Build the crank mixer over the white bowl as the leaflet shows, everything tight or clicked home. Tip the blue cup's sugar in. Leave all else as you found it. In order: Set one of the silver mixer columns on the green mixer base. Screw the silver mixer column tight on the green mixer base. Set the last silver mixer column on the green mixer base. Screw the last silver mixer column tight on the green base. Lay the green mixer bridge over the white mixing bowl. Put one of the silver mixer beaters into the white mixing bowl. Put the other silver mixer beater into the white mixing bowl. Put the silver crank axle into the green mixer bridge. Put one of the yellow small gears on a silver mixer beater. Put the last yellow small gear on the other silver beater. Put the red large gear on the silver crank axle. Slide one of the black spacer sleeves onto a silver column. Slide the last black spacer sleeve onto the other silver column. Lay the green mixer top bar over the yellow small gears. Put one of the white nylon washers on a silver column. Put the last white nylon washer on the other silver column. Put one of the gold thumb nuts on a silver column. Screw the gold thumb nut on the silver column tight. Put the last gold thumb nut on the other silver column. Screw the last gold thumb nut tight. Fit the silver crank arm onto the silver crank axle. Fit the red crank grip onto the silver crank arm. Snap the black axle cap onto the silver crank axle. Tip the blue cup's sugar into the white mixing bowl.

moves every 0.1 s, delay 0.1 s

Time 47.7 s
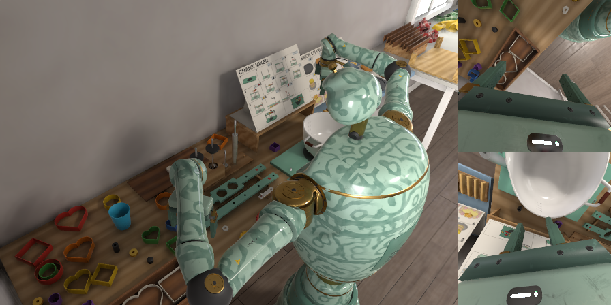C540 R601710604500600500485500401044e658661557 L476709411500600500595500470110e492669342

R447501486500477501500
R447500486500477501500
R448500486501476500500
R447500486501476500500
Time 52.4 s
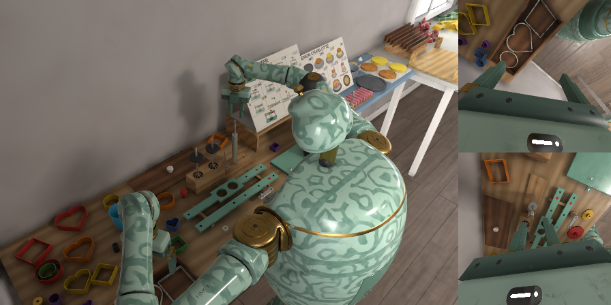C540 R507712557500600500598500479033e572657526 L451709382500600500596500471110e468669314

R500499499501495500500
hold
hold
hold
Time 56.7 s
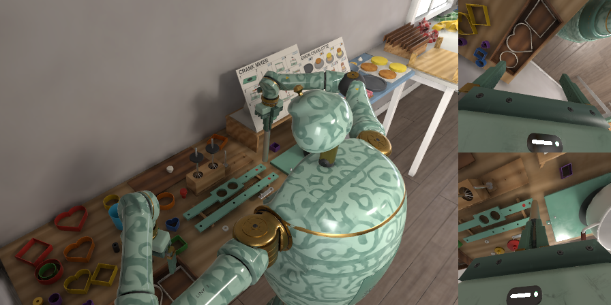C540 R543725553500600500576500566008e612661534 L451709382500600500596500471110e468669314

R550499490499467500500
R549500490500467499500
R546501491500469499500
R539502492499474500500
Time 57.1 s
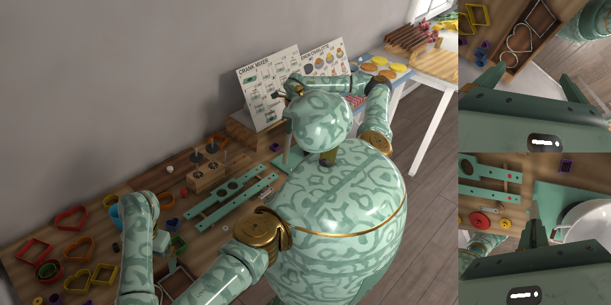C540 R565725549500600501534499594008e634662529 L451709382500600500596500471110e468669314

R529503494499481500500
R518503496499488499500
R508501498500494500500
R503500499500498500500
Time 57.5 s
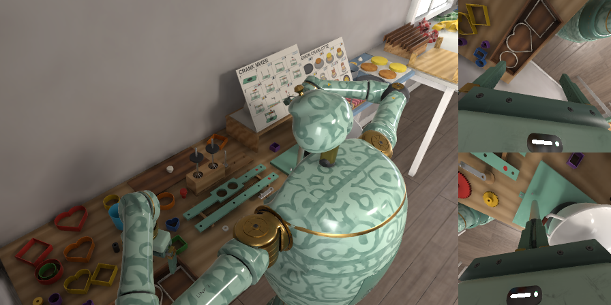C540 R578727546500600500505500600008e646666524 L451709382500600500596500471110e468669314

R501499500
hold
hold
hold
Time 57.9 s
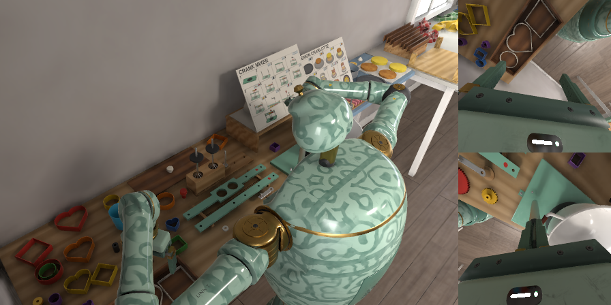C540 R578727546500600500503500600008e646666523 L451709382500600500596500471110e468669314

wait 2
R492499500
R483499500
R479500501
R480501500
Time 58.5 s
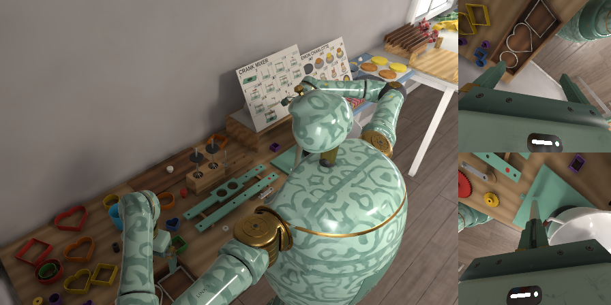C540 R573727546500600500503500600008e643665525 L451709382500600500596500471110e468669314

R487504500
R495506500
R499504500
hold
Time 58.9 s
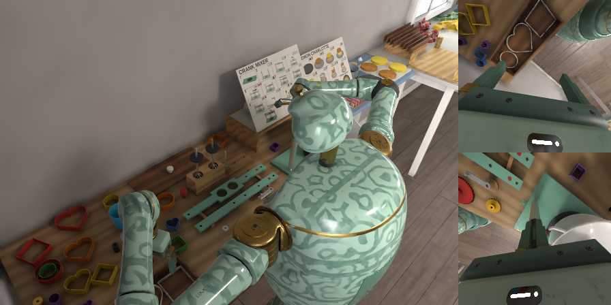C540 R569729546500600500503500600008e638664528 L451709382500600500596500471110e468669314

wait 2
R501499499
R502500499
R501501500
R500503500
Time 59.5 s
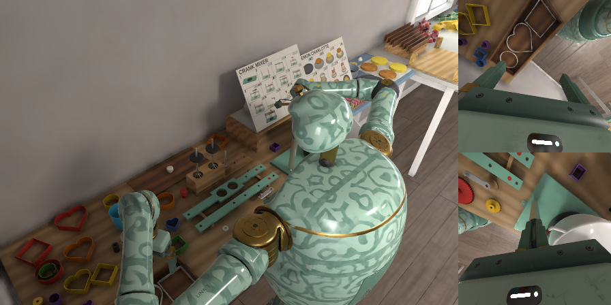C540 R569730546500600500503500600008e638665528 L451709382500600500596500471110e468669314

R500504499
R500504499
R501502500
hold
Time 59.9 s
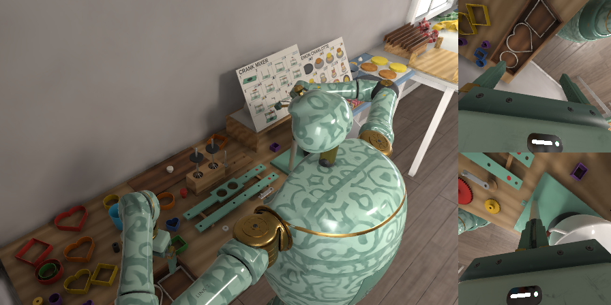C540 R569732546500600500503500600008e638665528 L451709382500600500596500471110e468669314

hold
hold
R500500500
hold
R501501499
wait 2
R500501500500523500500e499499499
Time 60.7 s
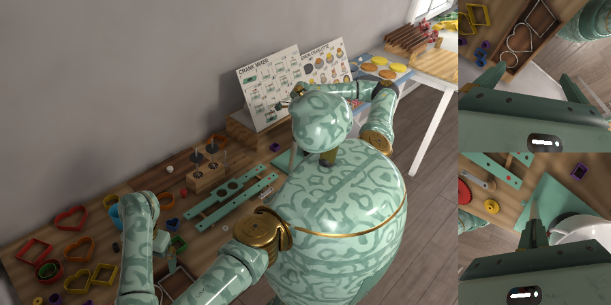C540 R569732546500600500503500600008e638665528 L451709382500600500596500471110e468669314

R500501499500545500500
R500501499500552500500
R500501499499552500500
R500501499499553500500
